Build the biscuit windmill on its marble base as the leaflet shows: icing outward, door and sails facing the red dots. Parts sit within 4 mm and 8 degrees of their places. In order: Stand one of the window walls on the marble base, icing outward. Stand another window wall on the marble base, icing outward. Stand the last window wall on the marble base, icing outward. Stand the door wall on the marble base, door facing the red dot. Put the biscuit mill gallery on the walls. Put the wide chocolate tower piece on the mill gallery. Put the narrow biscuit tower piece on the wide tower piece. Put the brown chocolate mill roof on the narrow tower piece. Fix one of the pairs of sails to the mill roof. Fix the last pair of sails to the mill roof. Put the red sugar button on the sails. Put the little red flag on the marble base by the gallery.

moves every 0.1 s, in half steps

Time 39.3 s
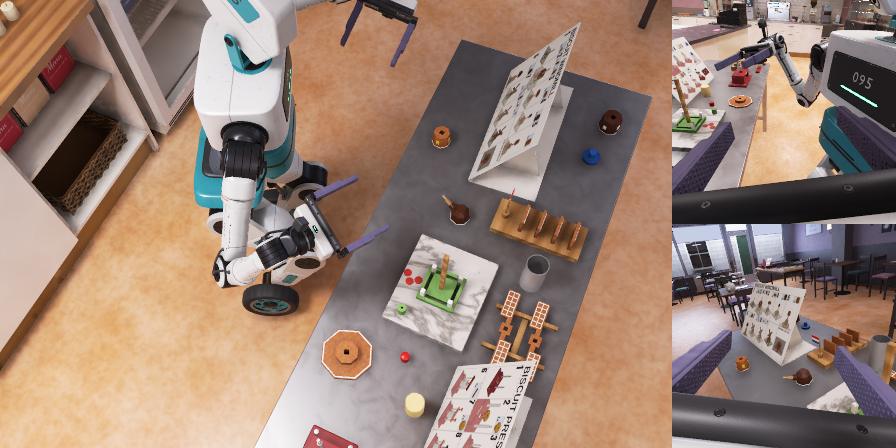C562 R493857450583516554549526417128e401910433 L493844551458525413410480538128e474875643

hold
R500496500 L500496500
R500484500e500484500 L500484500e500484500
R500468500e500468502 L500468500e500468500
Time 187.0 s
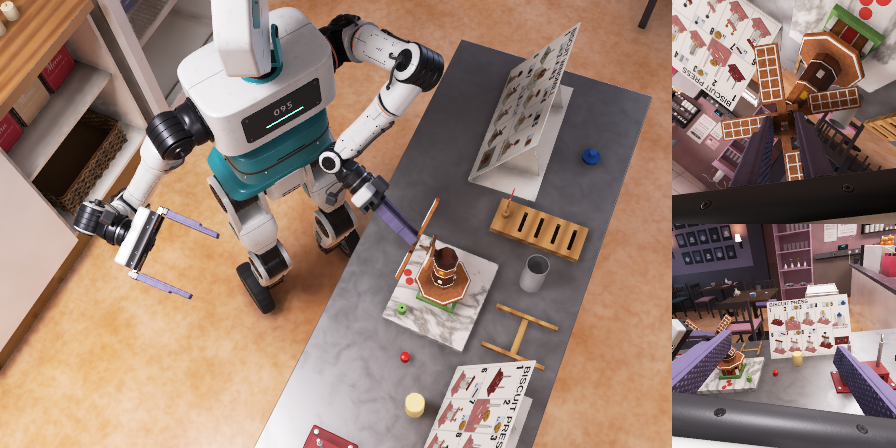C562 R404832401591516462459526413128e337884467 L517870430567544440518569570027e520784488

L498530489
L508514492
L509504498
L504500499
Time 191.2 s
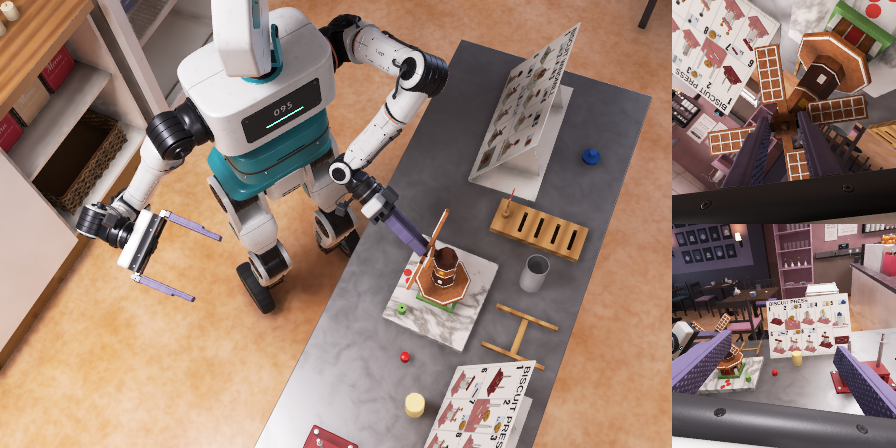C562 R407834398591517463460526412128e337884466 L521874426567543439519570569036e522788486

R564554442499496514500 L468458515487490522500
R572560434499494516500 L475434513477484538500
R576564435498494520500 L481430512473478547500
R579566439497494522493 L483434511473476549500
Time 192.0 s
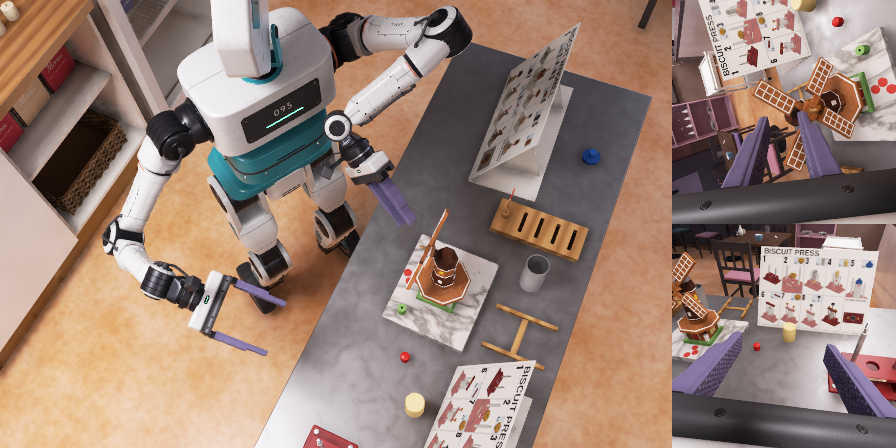C562 R441862374587542474466512407102e341875439 L512848432552561441450579536036e537780509

R590570471497490524500e562490434 L521474525479468549500e547516566
R593570477499488524482e574494441 L539494529481468549500
R596570484499488524500e585496449 L546502533481466547500
R597570488499488522481e591498457 L546504535483464548500
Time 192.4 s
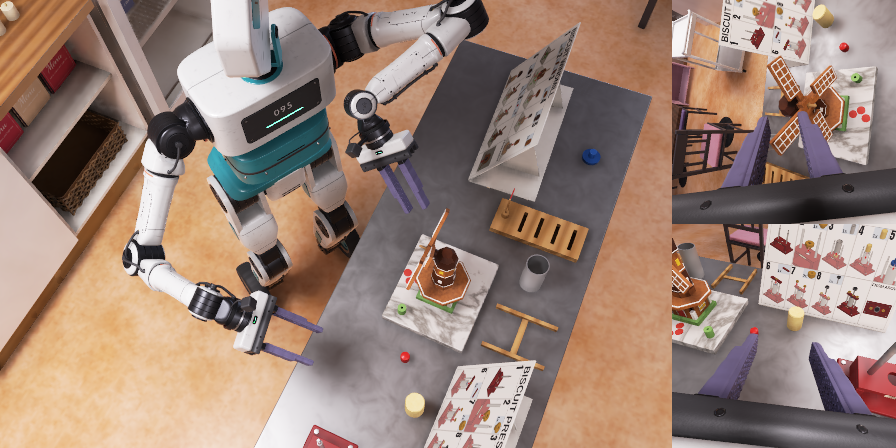C562 R462878369580557481474505404065e357873425 L520845439543570442418557508036e548786525

R595568496499486522500e594498465 L546504535485462548500
R597566505498486520500 L550506535488462546500
R597566513498486520500 L553510538490462545500
R598566519500486520500 L550518535490462545500
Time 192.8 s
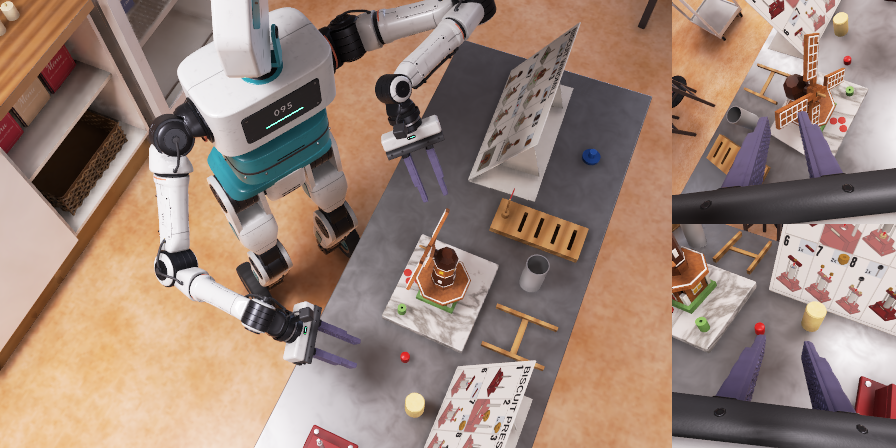C562 R483893370572569489484501401046e378872419 L531846447532578446405523477036e555796543

R597564523500488518500 L534540524491464539500
R594566527500488516500 L515552514496470530500
R587574525499488514500 L503534505499484516500
R573576522499490512500 L500510500
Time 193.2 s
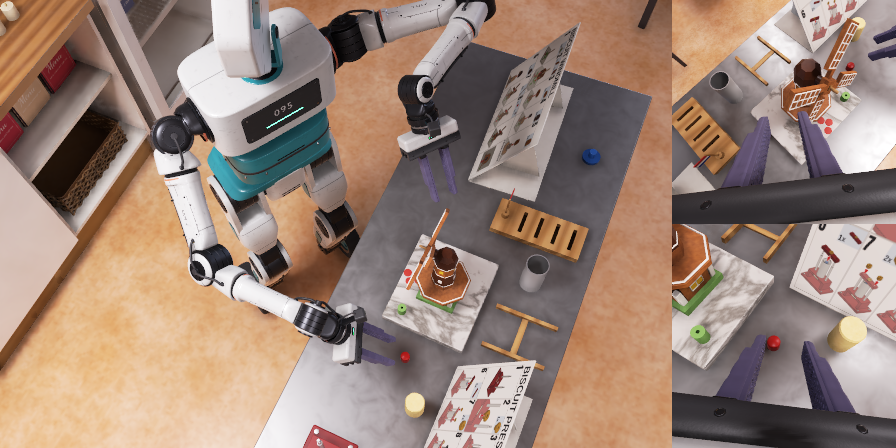C562 R504908375563578497494500400046e400868419 L535855451524582448410500457036e557803551

R546570516500494510500 L500500500
R521554507
R506530501500498502500
hold
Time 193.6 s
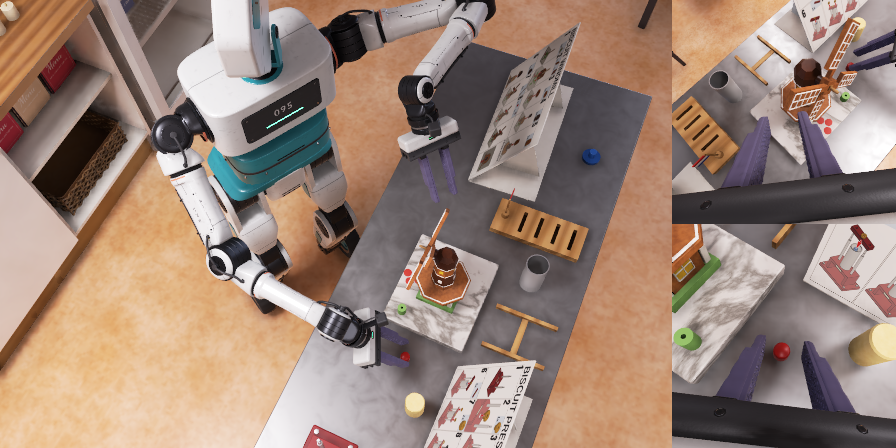C562 R510920378559581499498500400046e408866421 L535855451525582448410500457036e557803550

R502500500
hold
R500504500500502500497
R504518501498502500496
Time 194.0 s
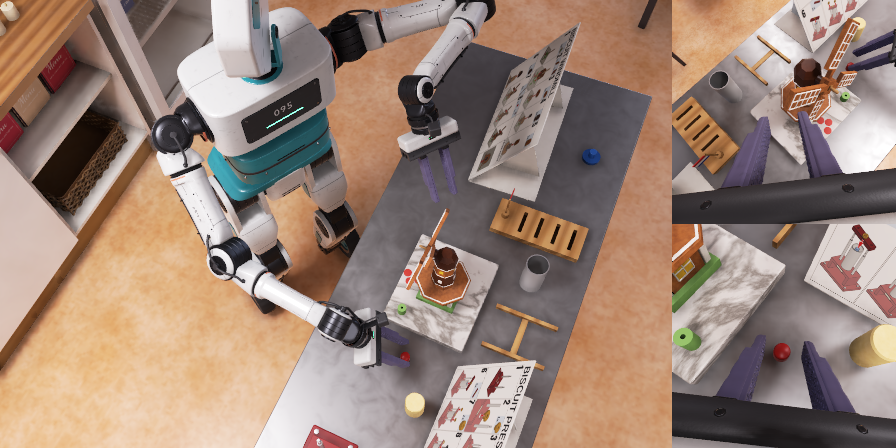C562 R510920378559581499497500400046e409866421 L535855451525582448410500457036e557803550

R506532501
R504534501
R502528500
R500516500500500498497
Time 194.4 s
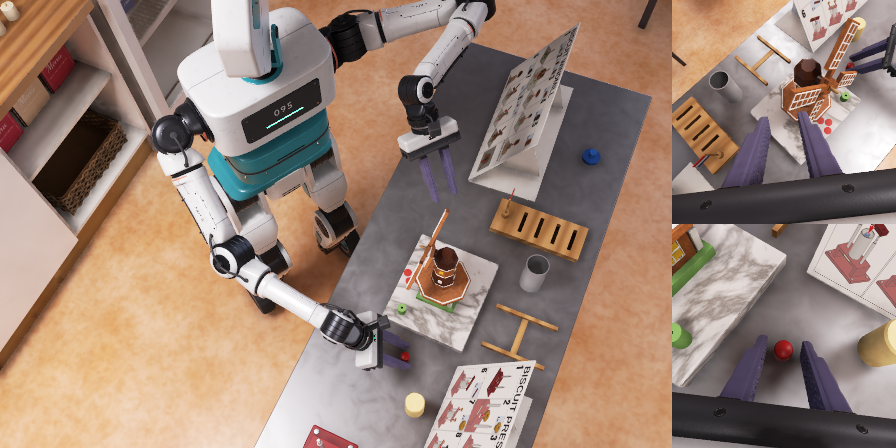C562 R511926378559581498497500400042e410867423 L535855451525582448410500457036e557803550

hold
R500500500500502500497
hold
R500500500500500500497
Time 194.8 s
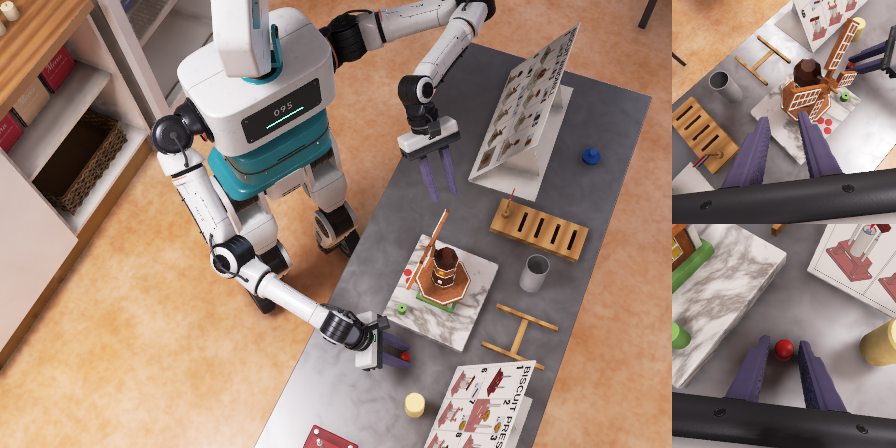C562 R511928378559581498496500400036e410867423 L535855451525582448410500457036e557803550

hold
R498500498500500500497
R500500500
R500500500500500500497
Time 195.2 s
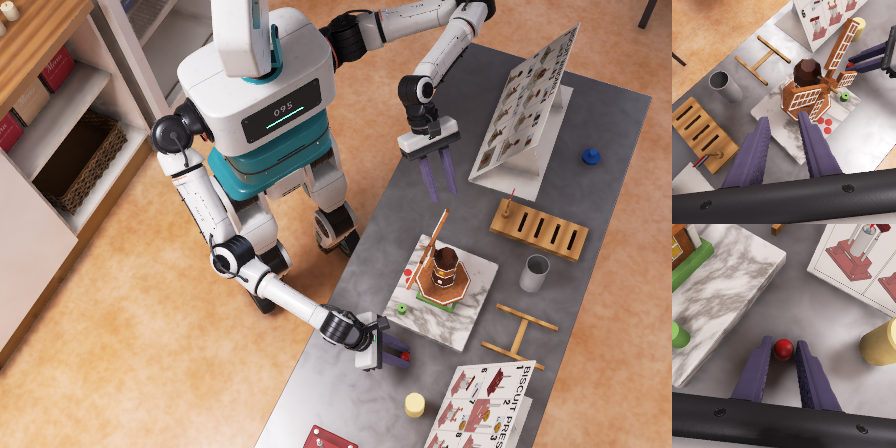C562 R511928378559581498497500400030e410867423 L535855451525582448410500457036e557803550

hold
R500500500500500500497
hold
R500500500500500500497
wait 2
R500500500500500500496
R500500500500500500508
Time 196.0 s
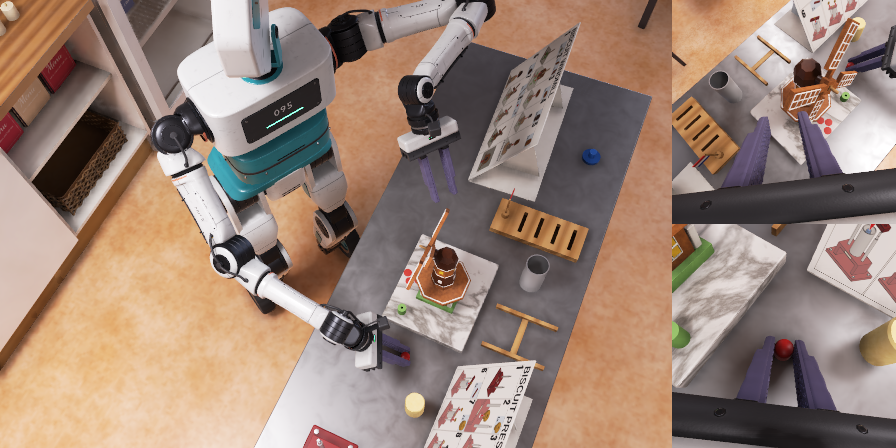C562 R511928378559581498497500400024e410867423 L535855451525582448410500457036e557803550

hold
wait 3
R502460500497496495500e490504500
R502420500494494489500
R502394500491492484500
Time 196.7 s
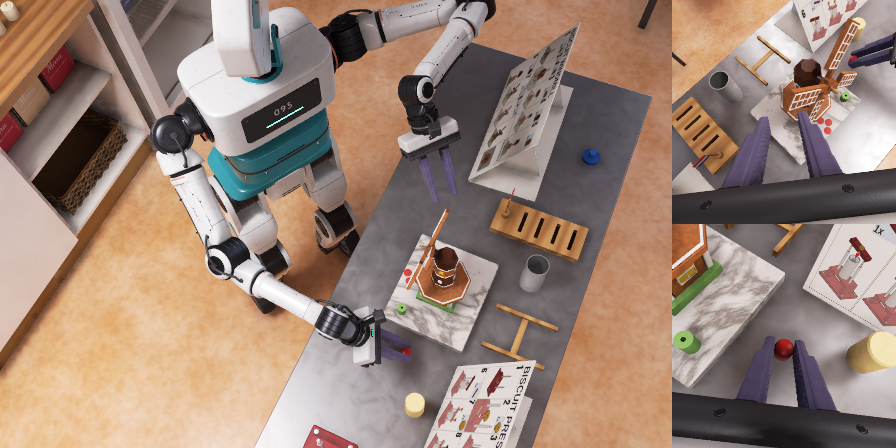C562 R511916378564577497499496400024e407868422 L535855451524582448410500457036e557803550

R502384502491488477500
R501378504488486473500
R497376505486484470500e463504492
R492376507484484470500e464506494
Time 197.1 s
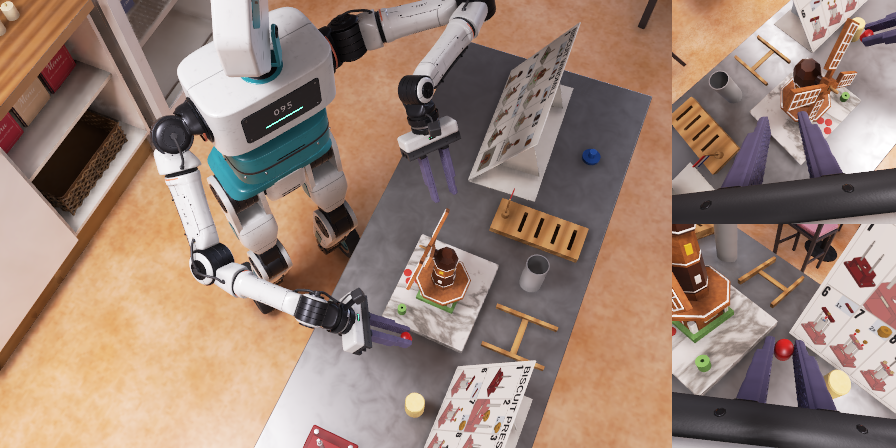C562 R511888379579562497508485401024e398869419 L535855451524582448410500457036e557803551

R487378512481486467500
R471388520479488465500
R452404532479488465500
R432442551477488464500
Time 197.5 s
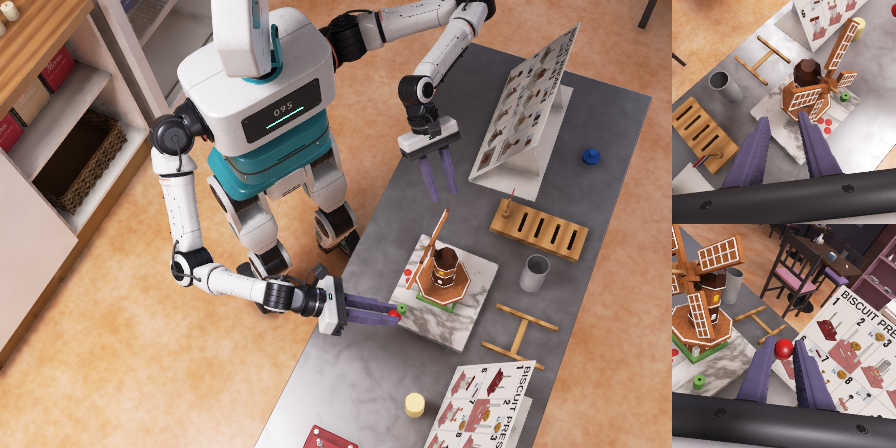C562 R502865384592539496510466406024e385872420 L535855451524582448410500457036e557803551

R422476567477490464500e397562570
R434490588478492462500e407564590
R457492603475492464500e425556598
R490492610475496466500e458550597
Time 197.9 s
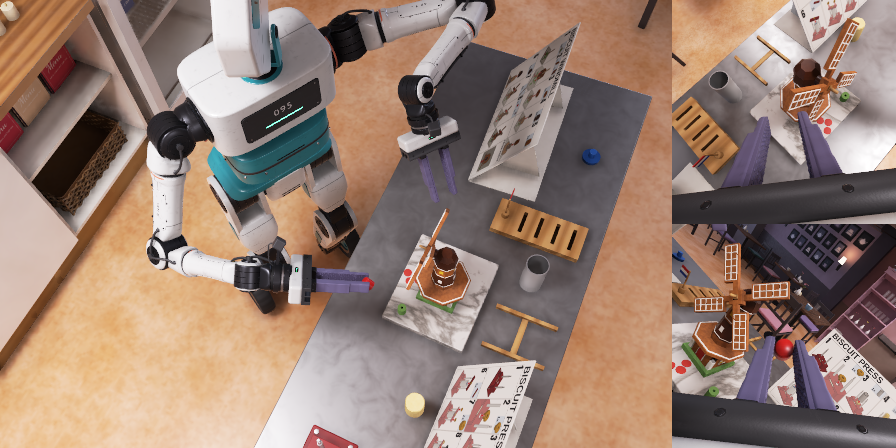C562 R489863404599512497504447415024e364885437 L535855451524582448410500457036e557803551

R523494611477498466500
R549500605478498469500
R562506591480498471500
R557524558485500476500e524512522
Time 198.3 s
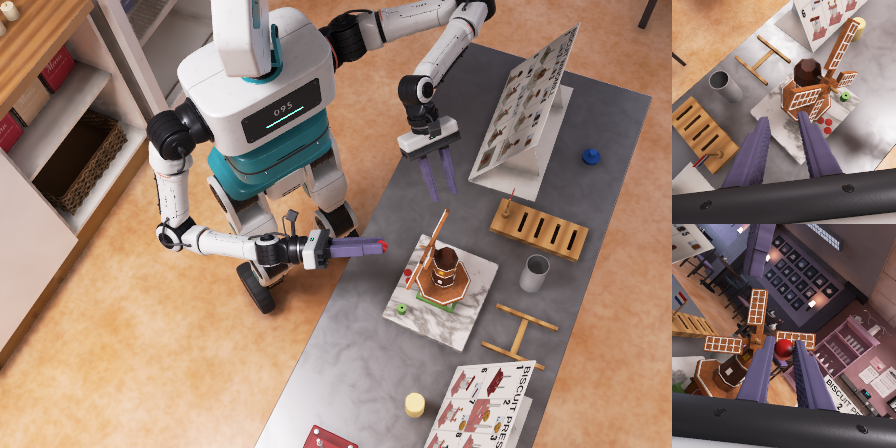C562 R500863426599488498490435425024e366894455 L535855451525582448410500457036e557803550

R546546522489502483500e534514532
R541556507488502487500e565526576
R539552500490502490500e576524582
R534546493492502490500
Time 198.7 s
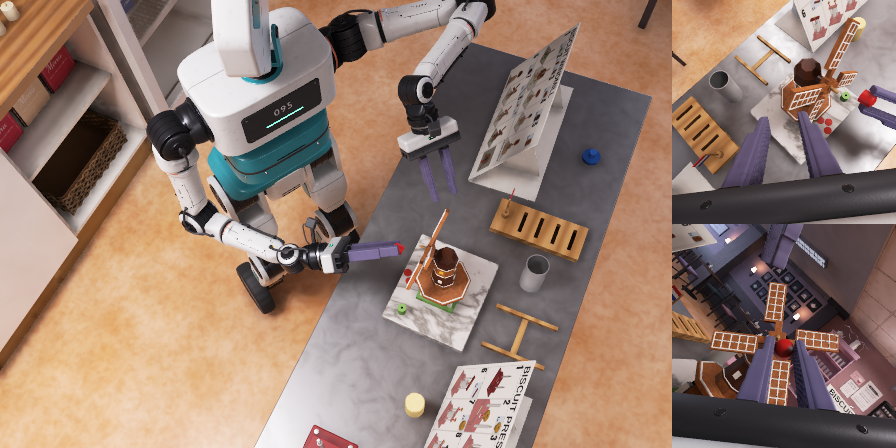C562 R509874427597477497482432429024e379898468 L535855451525582448410500457036e557803550

R524530491
R511512494
hold
R500502500
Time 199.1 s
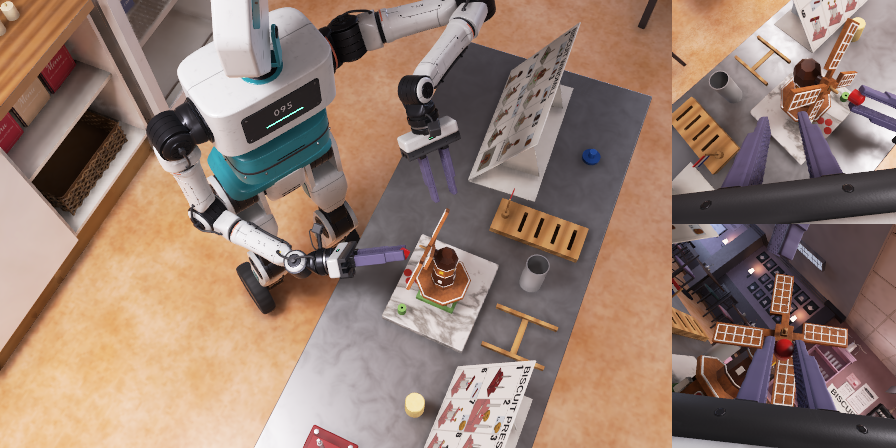C562 R512877426597476497481431430024e384898471 L535855451525582448410500457036e557803550

hold
hold
R510486510
R518472520500498498500
R520470521
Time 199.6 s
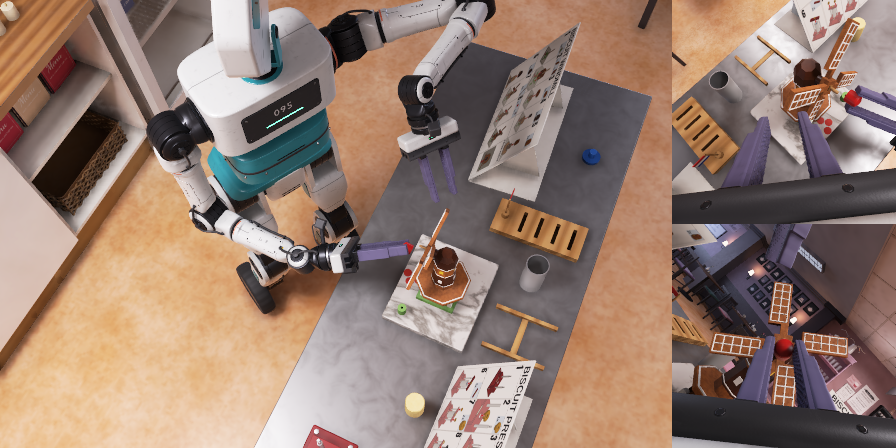C562 R514874429597476498481431430024e385898470 L535855451525582448410500457036e557803550

R519476516
R517488508
R515498499500498500500
hold
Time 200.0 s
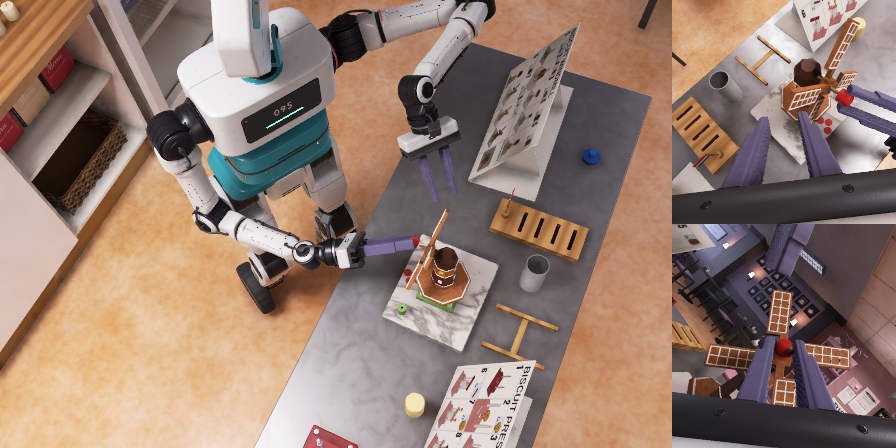C562 R517871431597475499481431430024e387898469 L535855451525582448410500457036e557803550

hold
hold
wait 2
R505502497
R507502495
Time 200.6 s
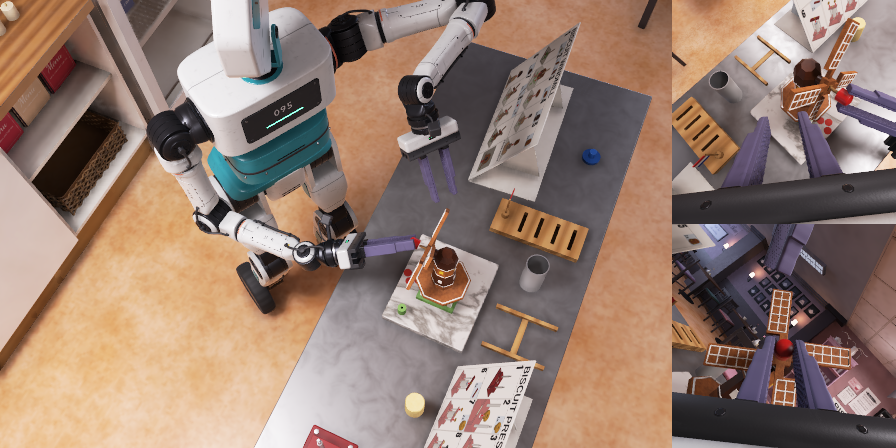C562 R518871430597475499482431430024e388898468 L535855451525582448410500457036e557803550

R510502494
R510502494
R509502496
R509502496
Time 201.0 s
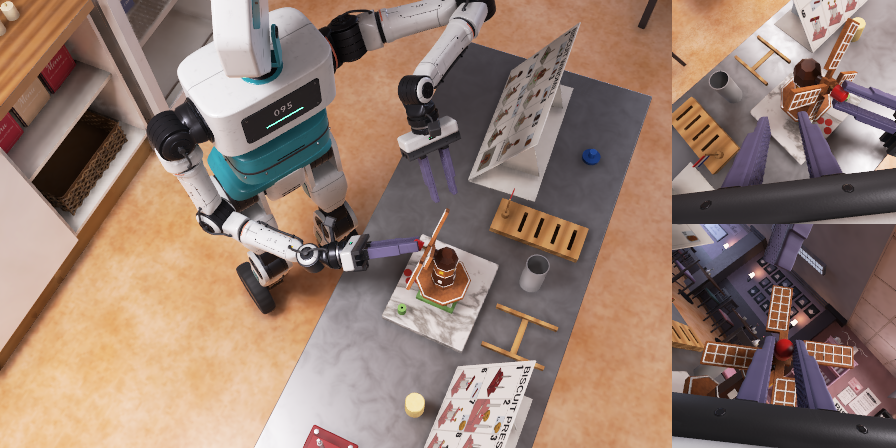C562 R520872429597475499482431430024e390897468 L535855451525582448410500457036e557803550

R509502496
R509502496
hold
R502502498
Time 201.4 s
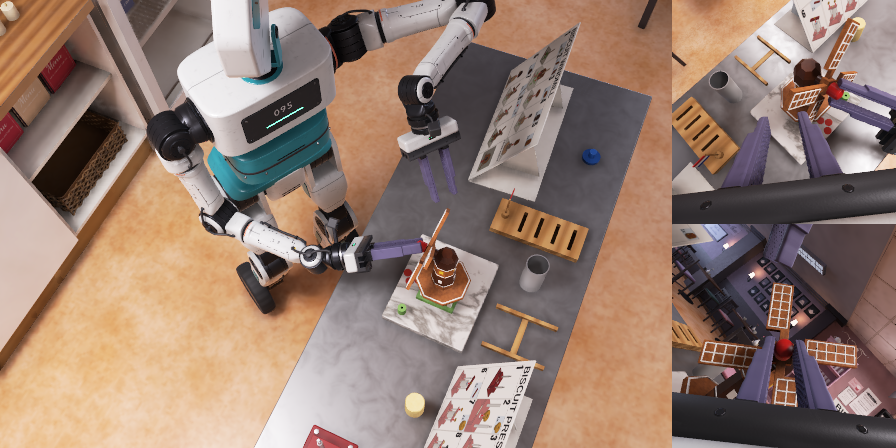C562 R522872428597475499482431430024e392897467 L535855451525582448410500457036e557803550

hold
hold
R502492498
R502484500
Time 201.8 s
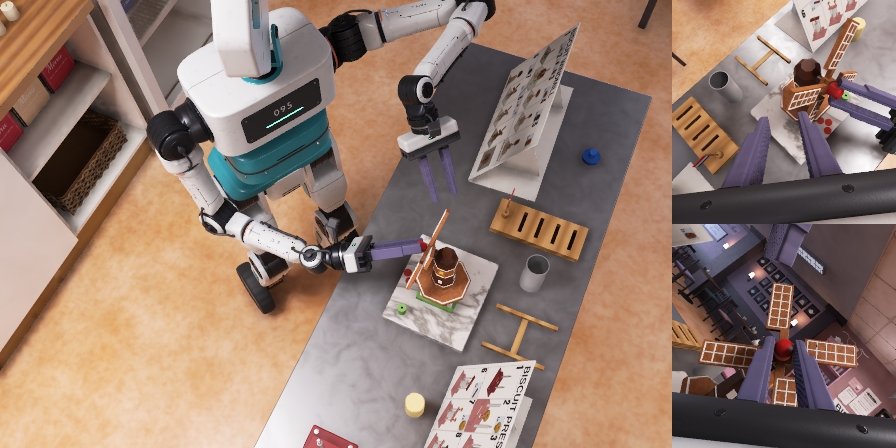C562 R522872428597475499482431430024e392897467 L535855451525582448410500457036e557803550

R500486500
R500494502
R498502502
R495510503498500498512
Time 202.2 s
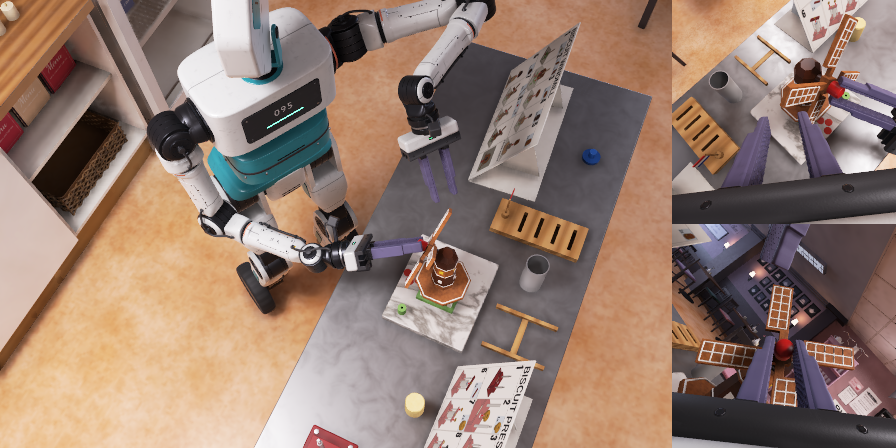C562 R522871428597476499482431430024e391897466 L535855451525582448410500457036e557803550

R495510503500500500500
hold
hold
hold
hold
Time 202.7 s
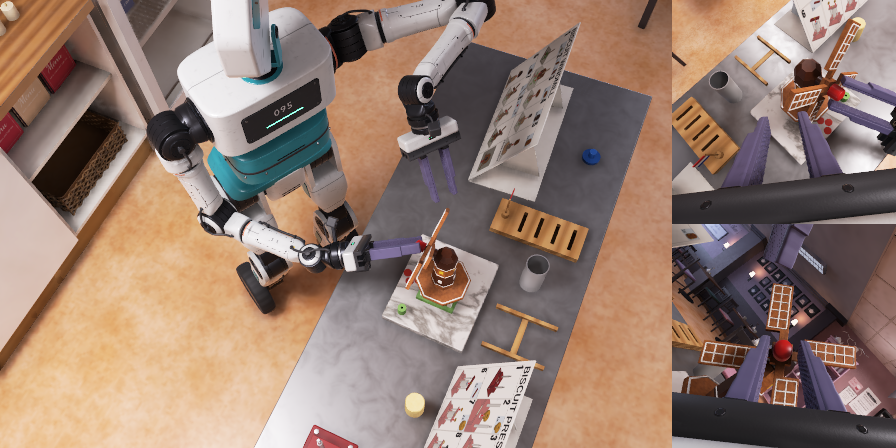C562 R521872429597476499482431430036e391897467 L535855451525582448410500457036e557803550

R496500501
R490498506
R486496507
R486496507
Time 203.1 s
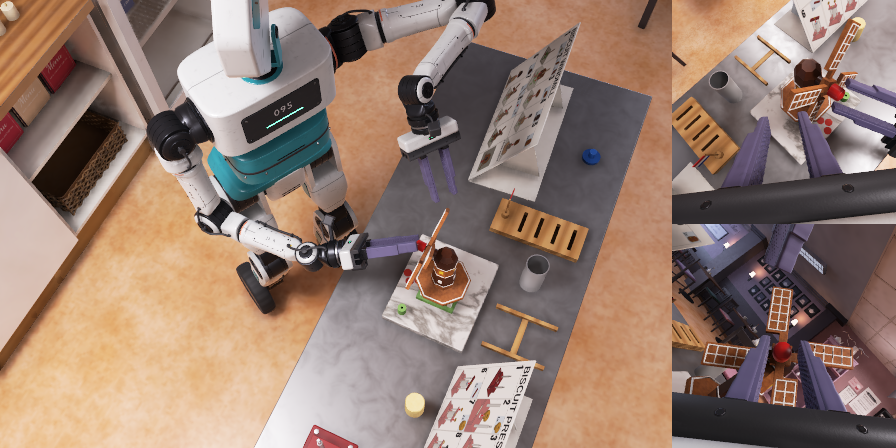C562 R519871430597476499482431430036e389898467 L535855451525582448410500457036e557803550

R489498506
R493500503
hold
hold
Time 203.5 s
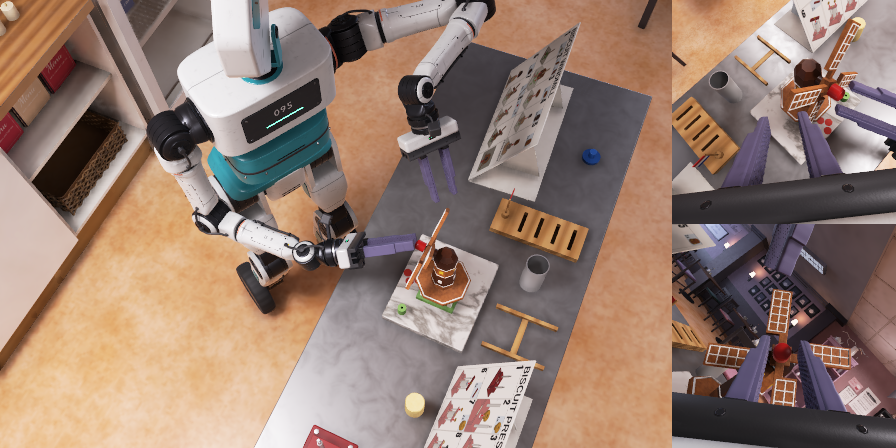C562 R518871430597476499482431430036e387898468 L535855451525582448410500457036e557803550

R480478506 L532502515506506499500
R462454504 L563506530513512497500
R461442471 L583506541517518496500e496518554
R470438430 L596508546522524495500e494514548
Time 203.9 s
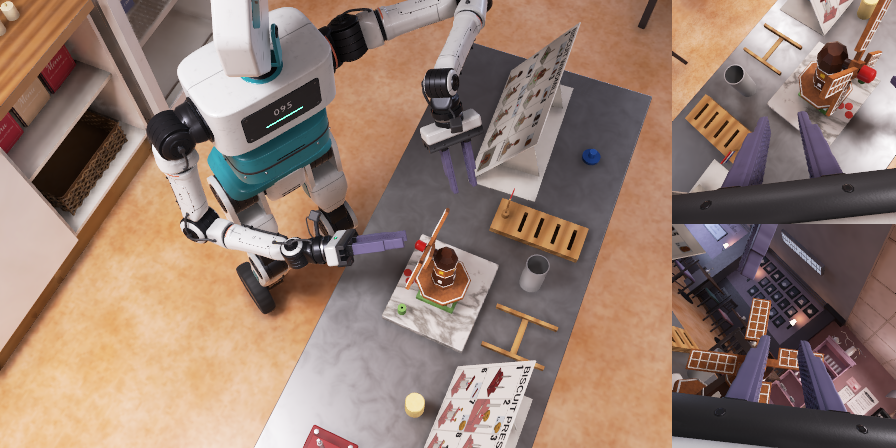C562 R511861426597476499482431430036e380897461 L550856458521586454406506468036e556806559

R483452402 L600508549526528495500
R494470388 L600508550528532496497
R497476383 L600508550527534498500
R493476384 L598514548527536498500
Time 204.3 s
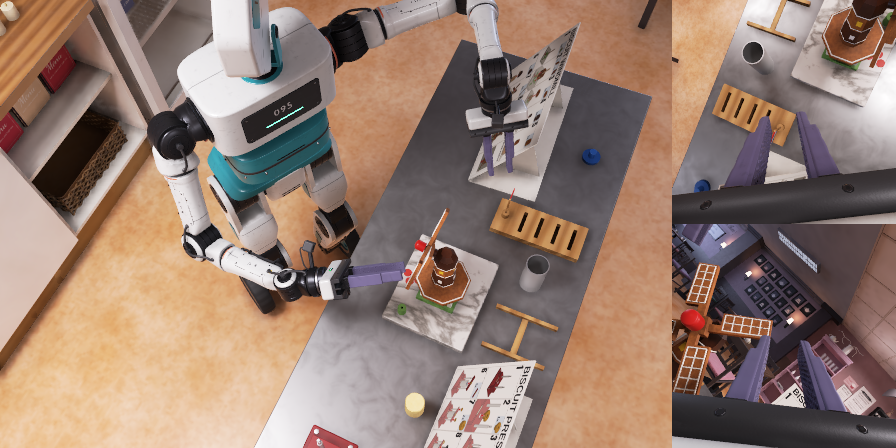C562 R509855405597476499482431430036e384892446 L569857468514593467401511490033e556809564

R475474390 L581538542527536498497
R452470403 L560566534527536500500
R424464434 L536592524527536500497e507504469
R404462471 L517606516524534501500e509510461
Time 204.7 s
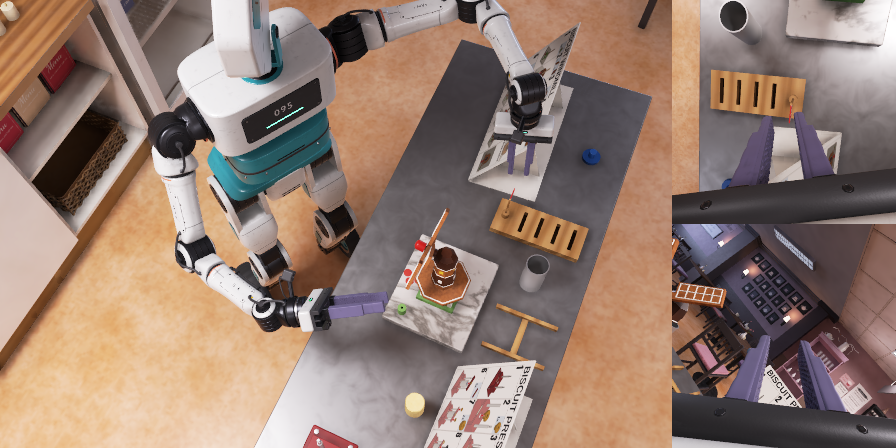C562 R496847383597476499482431430036e382886435 L584874476505599486403508523027e557810559

R395466512 L508610510520532502500e509518459
R398472545 L505610507516528503500e507518460
R406478565 L501594506512520503500
R410482574 L499572504508514502500
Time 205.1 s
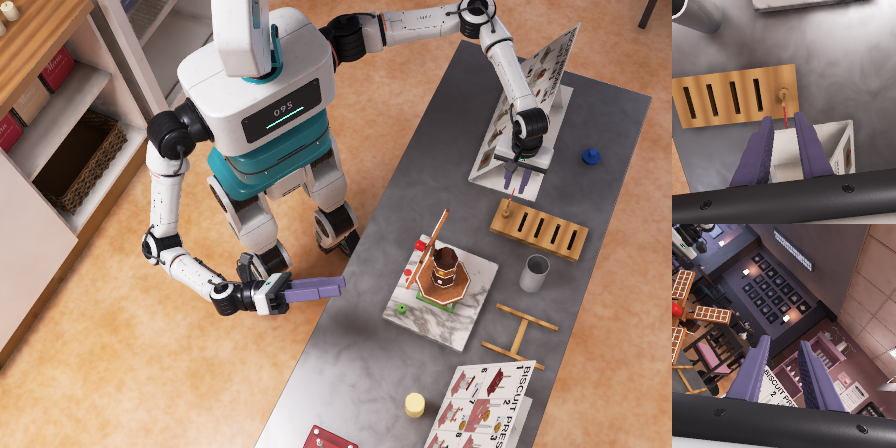C562 R474841393597476498482431430036e361886441 L584897478500600497409502542027e559814550

R411488579 L500540502504508501500
R415500580 L500512500
R433522563
R456540542
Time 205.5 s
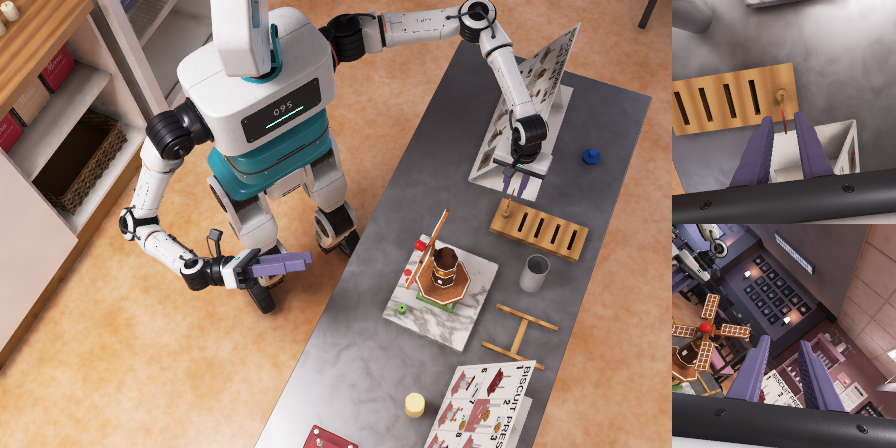C562 R457843408597476498482431430036e344886458 L584900478500600498410501544027e559816548

R479530520
R494510507
hold
hold
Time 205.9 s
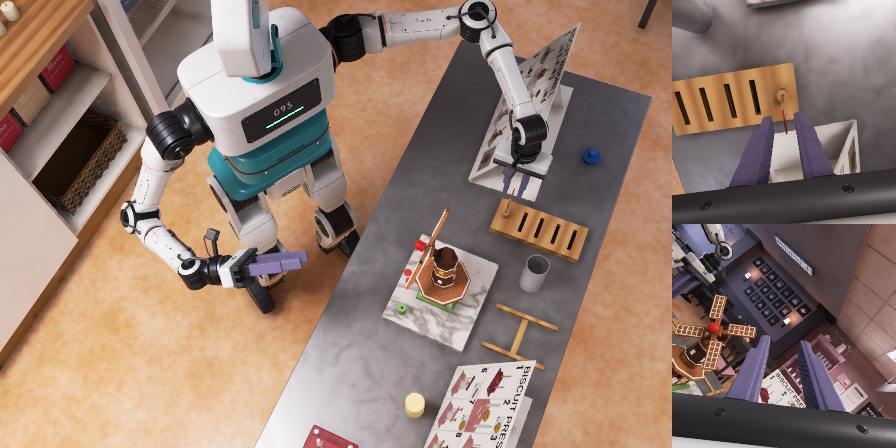C562 R455846409597476499482431430036e343887464 L584900478500600498410501544027e559816548

L502518502500500500497
L503534505502498502500
L502540502
L500534500
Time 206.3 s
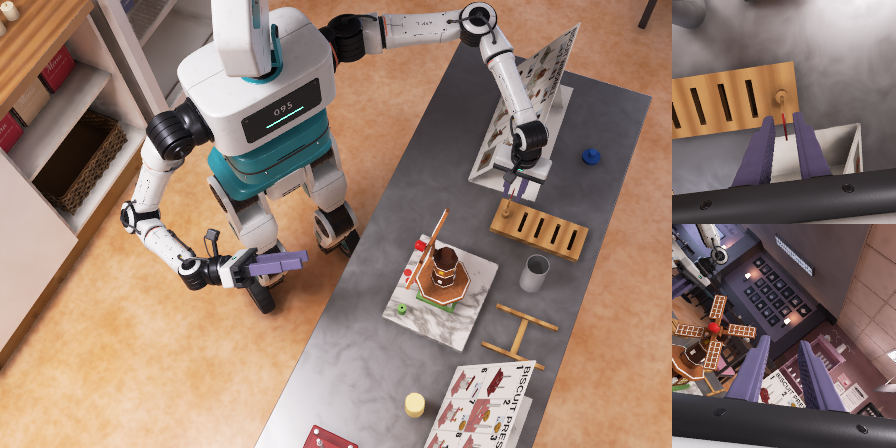C562 R455846409597476499482431430036e343887464 L585907478499600499410499543024e559818546

L500520500500500498497
hold
L500500500498500500497
hold
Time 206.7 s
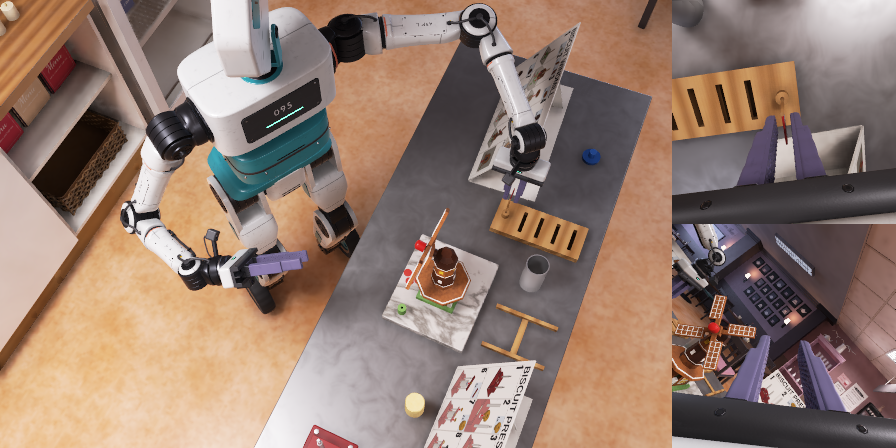C562 R455846409597476499482431430036e343887464 L585908478500600499410500543018e559819546

L500500500500500500497
L500500500
L500500500500500500497
hold
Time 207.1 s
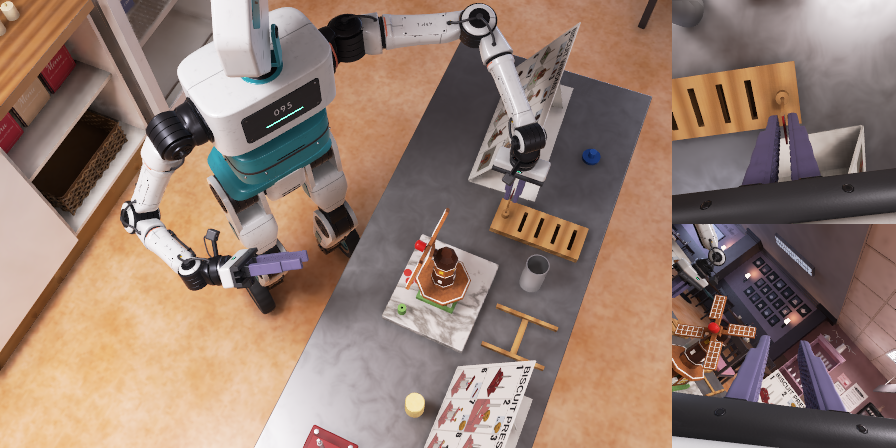C562 R455846409597476499482431430036e343887464 L585908478500600498410500543012e559819546

L500500500500500500497
hold
L500500500500500500497
hold
